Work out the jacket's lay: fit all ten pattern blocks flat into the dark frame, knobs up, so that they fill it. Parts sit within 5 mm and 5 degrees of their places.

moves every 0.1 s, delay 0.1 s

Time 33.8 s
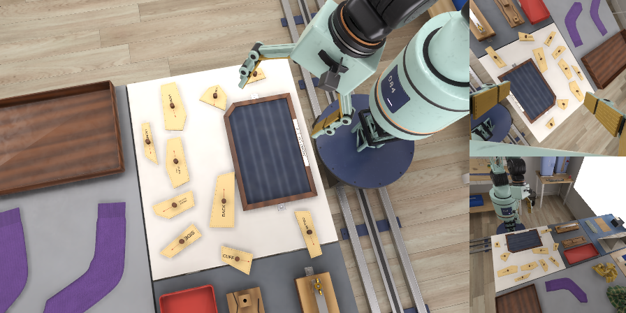C574 R528666322466594490417475550176e632502366

hold
R500498500
R500494500e500494500
R500489500e499488500
R500483500e499482499
R500478500e500479500
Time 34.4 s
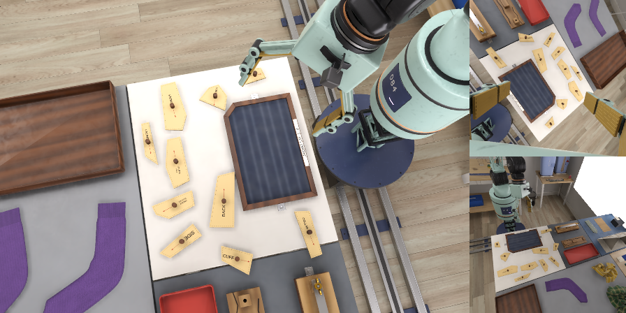C574 R528661322466594490417475550176e632498366

R500473500e503477501
R500474500e502478501
R500476500e501478501
R500478500e500478500
R500479500e499478500
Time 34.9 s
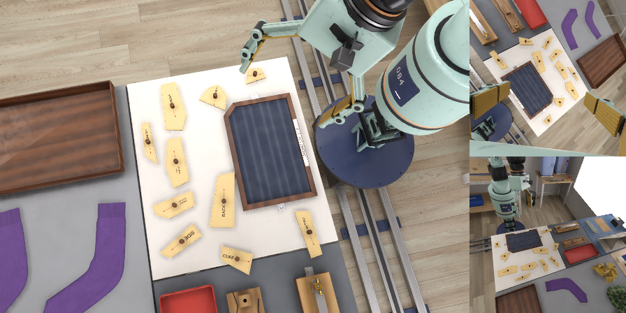C574 R528648322466594490417475550176e633486366

R500479500e500478500
R500480500e499479500
R500479500e500479500
R500479500e500479500
R500478500e500479500
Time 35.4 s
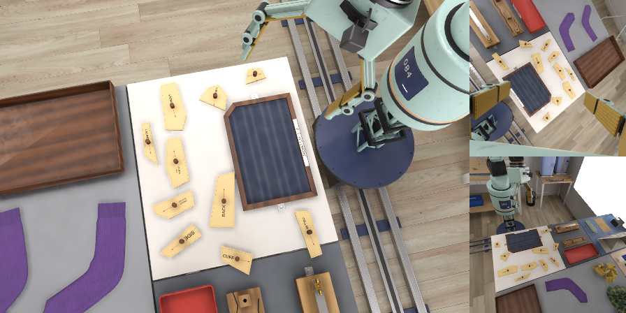C574 R528638322466593490417475550176e633477366

R500479500e500479500
R500480500e499479500
R500479500e499479500
R500479500e499479499
R500479500e499479500
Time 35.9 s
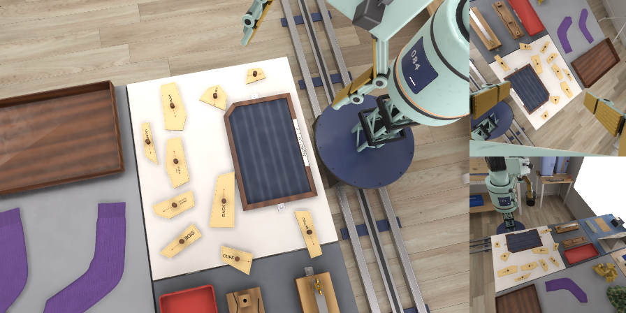C574 R528627322466594490417475550176e633466366

R500480500e499479499
R500482500e497479499
R500487500e495482498
R499494500e496490498
hold
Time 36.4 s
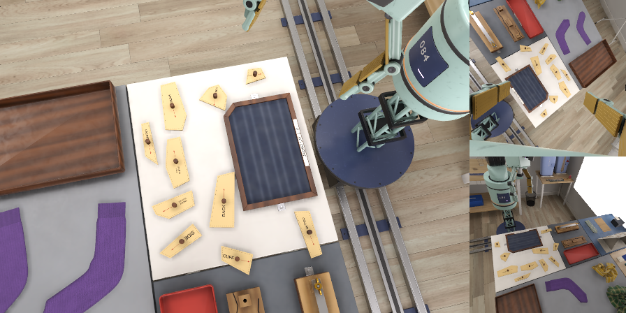C574 R528618322466594490417475550176e631454366

hold
hold
hold
hold
B500497503
B500489511
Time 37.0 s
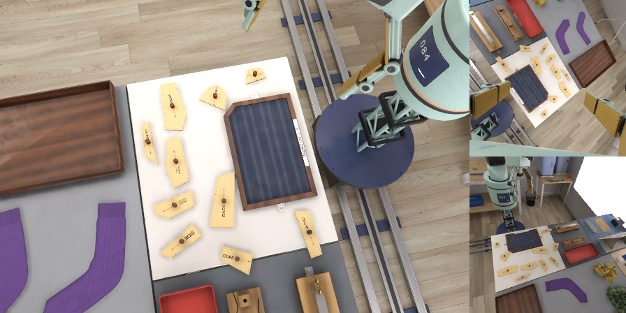C574 R528618322466594490417475550176e632454366

B500477522
B500465533
B499455542
B496447550
B494441556
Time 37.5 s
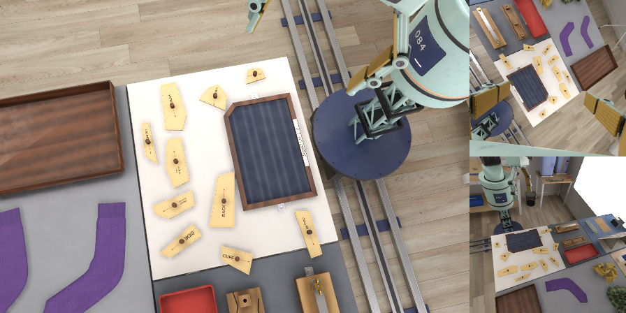C574 R531618323467594488413475542176e630454375

B492437561
B489435563
R501500500 B486436562
B483439560
B482444555
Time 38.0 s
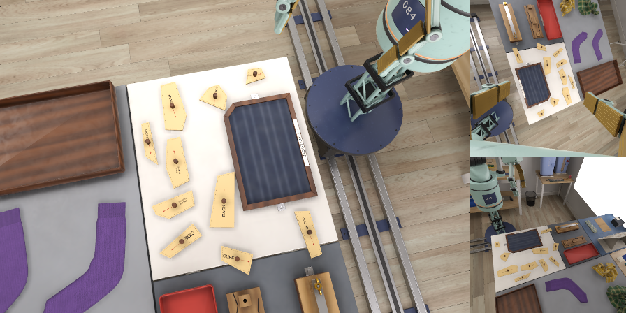C574 R544618328470594481406475522176e629454400

B483452549
B484461541
B486471532
B490481521
B496491510
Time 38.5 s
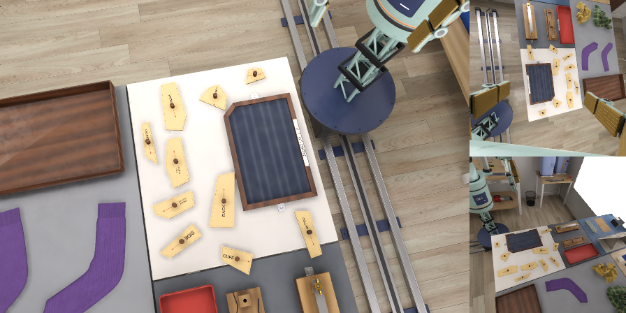C574 R557618335474593476403475506176e630454420

hold
hold
hold
hold
hold
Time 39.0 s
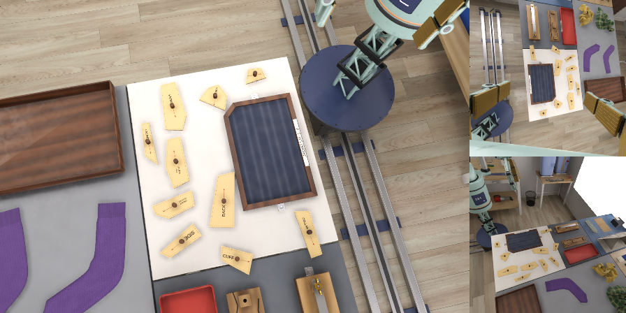C574 R559618335475594475403475505176e630454422

hold
R498506487499497499460
R496513473498495498460
R492521460497492499460
R489524456496490500460
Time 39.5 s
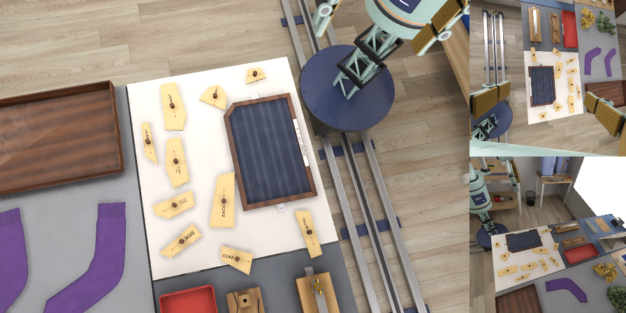C574 R558620330477593473403476501172e626456418

R485526454496489501460
R480528455497487503460
R479528460498485506460
R478527466499483509460
R479525472500483510460
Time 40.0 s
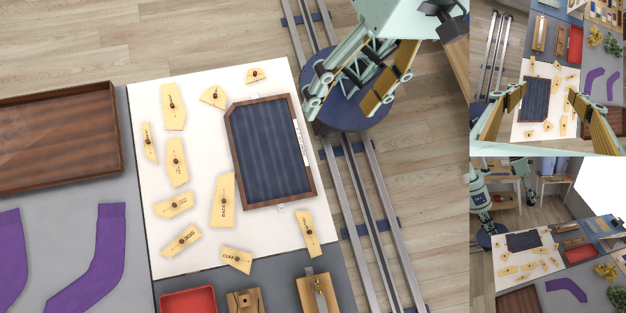C574 R549634308481592467406473481101e610465396

R480523476501483510460
R482521480502483510460
R482520481502483510472
R483521482503484510500
R483521482503484510500
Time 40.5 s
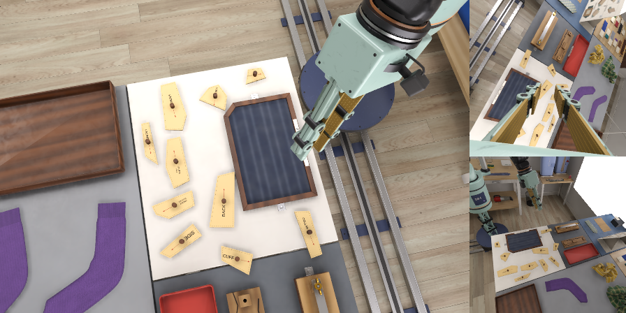C574 R538647296477591464421461452031e599475381

R484521483503483510500
R484522484503483510500
R484521485503484510500
R484522485503484510500
R484523485504484510500
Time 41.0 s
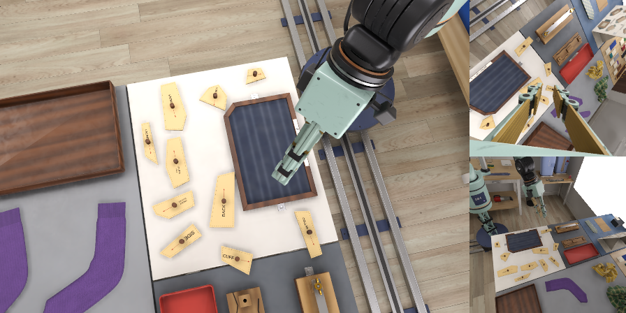C574 R529659287473589464447455428030e590485370

R484523485504483510500
R485524487504484511500
R486524487504484511500
R486525488505485510500
R485525488505485510500
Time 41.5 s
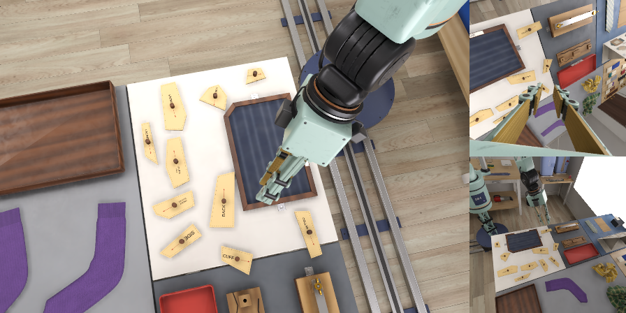C574 R521671280469587462479455413030e583496360

R484528488505485511500
R484531488506485511500
R482537489506485511500
R481542492507486511500
R479547497507490510500
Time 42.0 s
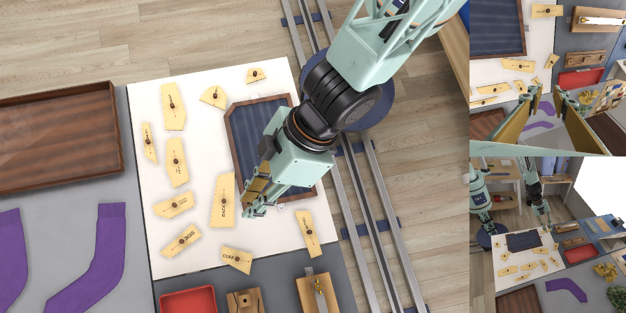C574 R512687274465586463512465407030e575510349

R479550502508493509500
R481552508509495508500
R483553513509497507500
R486552517509499507500
R488551520509500506500
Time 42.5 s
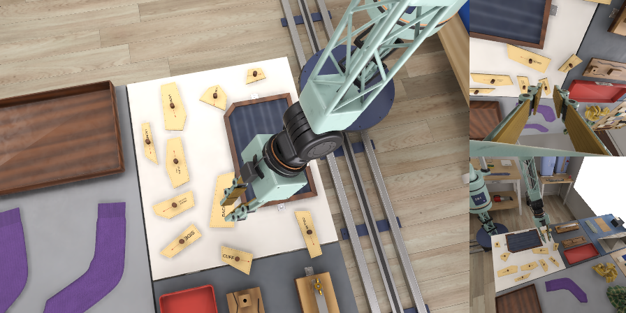C574 R502713276458586472529483406030e565532337

R491545520509500504500
R494537518508500503500
R498526514506500502500
R499515508
R500506504502500501500
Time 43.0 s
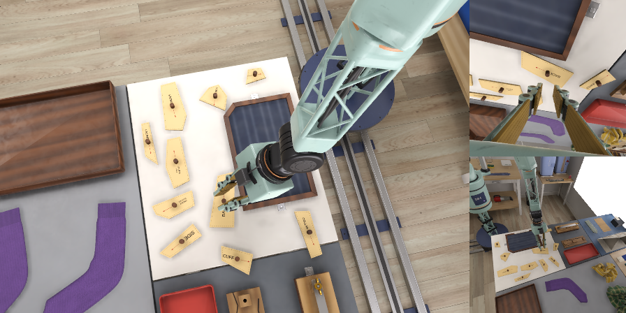C574 R498735285453587483530498405030e560550330

hold
hold
hold
R499510499
R498520498
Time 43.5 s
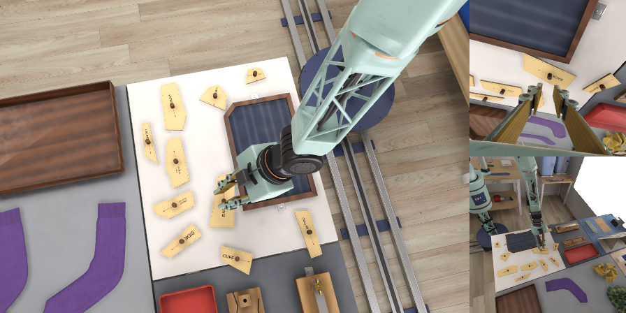C574 R498736286452587485530500405030e560551329

R499524499
R499518499
R500514500
R500512500
hold
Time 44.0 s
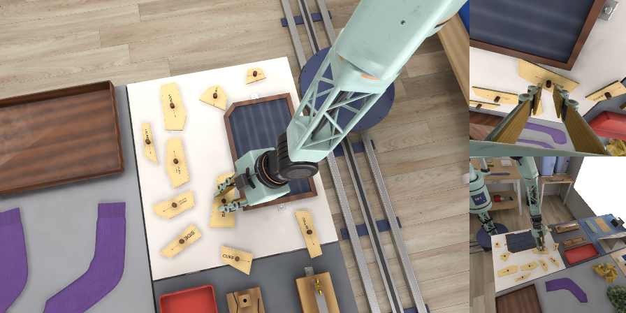C574 R497746285452587485530500405030e558560326

hold
R500500500
hold
R500500500500501500470
R500500500
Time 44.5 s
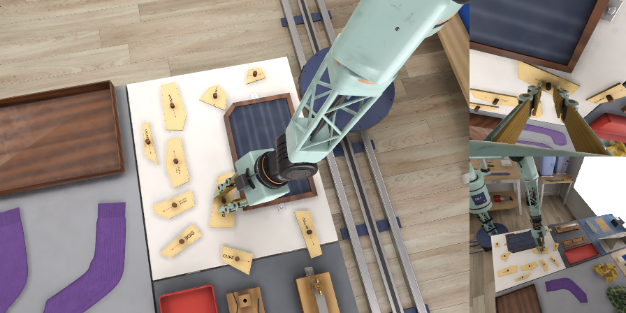C574 R497748286452587485530500405030e558562326

R500500500500500500500
hold
hold
hold
R500498500
R500488500
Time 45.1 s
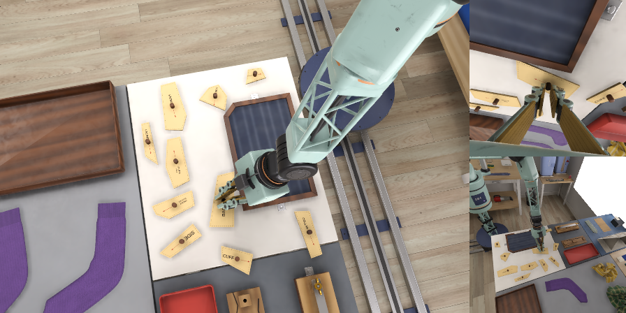C574 R497748286452587485530500405012e558562326

R502477501
R512475506500499499500
R524479511500498500500
R536487517500496500500
R545493521501495500500
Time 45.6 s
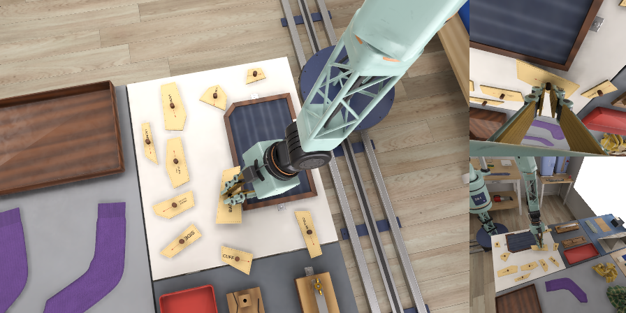C574 R504738288453586483532499405012e561552328

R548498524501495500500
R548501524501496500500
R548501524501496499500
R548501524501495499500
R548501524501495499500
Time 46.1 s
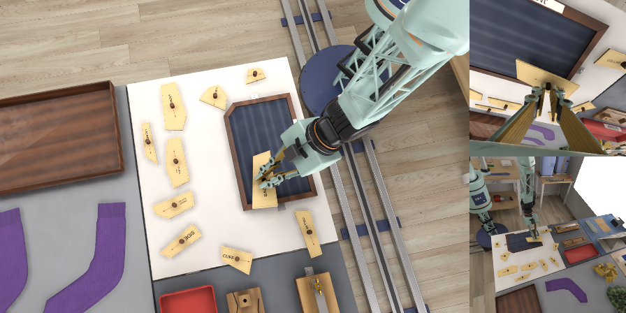C574 R532736301454586478542499409012e573546323

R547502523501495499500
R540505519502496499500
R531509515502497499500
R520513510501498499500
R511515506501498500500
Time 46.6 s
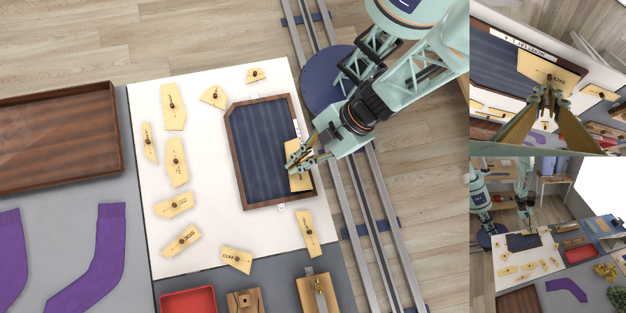C574 R550739309456586476548500412000e581548318

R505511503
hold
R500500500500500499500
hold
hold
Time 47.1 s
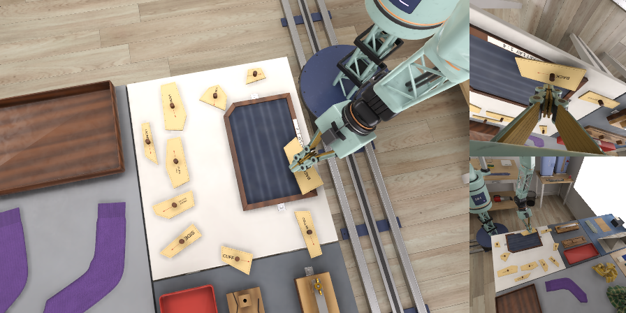C574 R552742310456586475549500413000e582552315

R500487500500500500530
R501476500500501500500
R504481501500502499500
R507496502501502498500
R509505502502503498500
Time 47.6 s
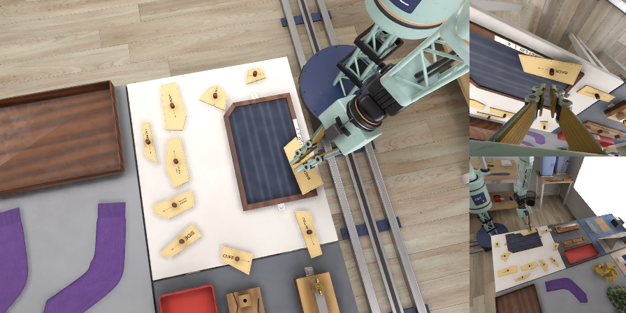C574 R554736311457587476548500412018e583545318

R510505503502503498500
R509507502501502498500
R505511501
R503514501500501499500
R502515500
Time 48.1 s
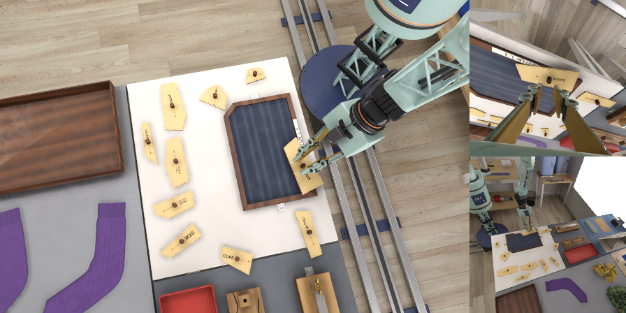C574 R558740312458588479545500411030e586547316

R500513500
R500509500
R500505501
hold
hold
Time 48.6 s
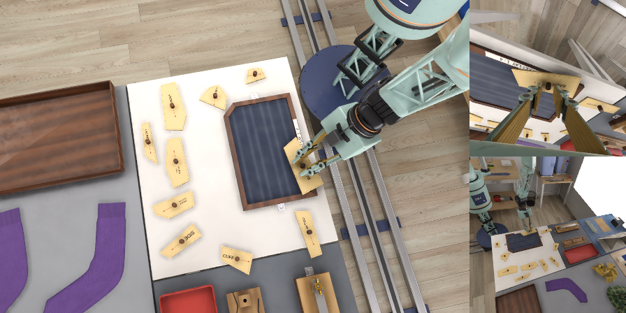C574 R558745312458589479544500410030e585553313

hold
R500500500500500500470
hold
hold
hold
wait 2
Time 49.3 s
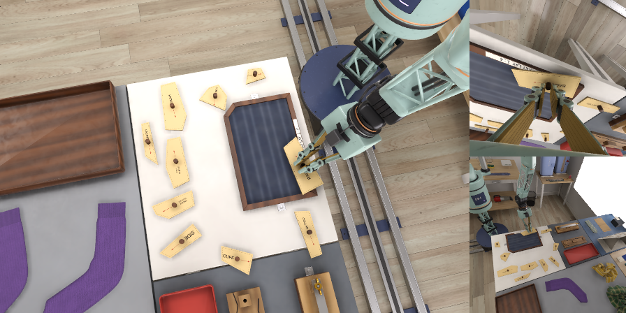C574 R558745312459589479544500410013e585553313

R500499500
R500494500
R499489500
R497490499501505500500
R493494498501511500500
